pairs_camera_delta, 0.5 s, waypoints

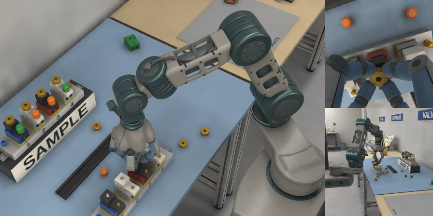R -74 136 1235, 0 64 77, 99 9 -8, 21, tips 0 -20 156, 20 0 156, 0 20 156, -20 0 156. Base. Camera 1149, 0 -64 -77

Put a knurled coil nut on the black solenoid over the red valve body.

position x=+0 y=+3 z=+3 grip=-15 thumb thumb_x=+0 thumb_y=+7 thumb_z=-2 index index_x=-12 index_y=-1 index_z=-5 middle middle_x=-1 middle_y=-13 middle_z=-6 ring ring_x=+13 ring_y=-1 ring_z=-6 | base forward=+0 left=+0 turn_left=+0.0
